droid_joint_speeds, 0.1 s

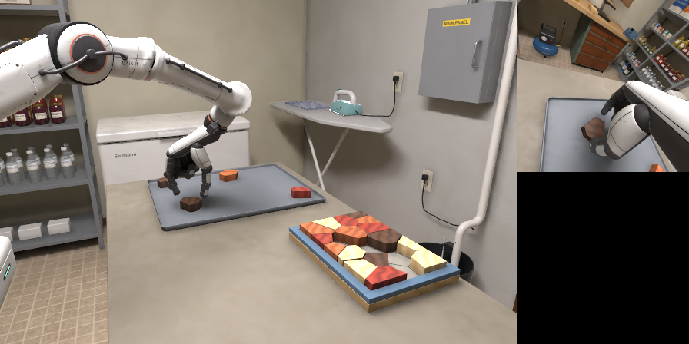R joints -30 61 52 2 102 -154, 571 423 901, 0 0 -100, -79 61 0, 40, tips 21 24 177, 22 109 178, 8 61 105, -14 57 94, -30 56 84. Torso joints 554. Base. Camera 390 -571 1283, 35 88 -32, 93 -37 -2

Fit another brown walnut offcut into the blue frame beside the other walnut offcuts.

[0.00, 0.04, 0.00, 0.03, -0.05, 0.00, 0.71, 0.000, 0.000, 0.000, 0.000, 0.000, 0.000, 0.000, 0.000, 0.000, 0.000, 0.000, 0.000, 0.000, 0.000, 0.000, 0.000, 0.000, 0.000, 0.00]
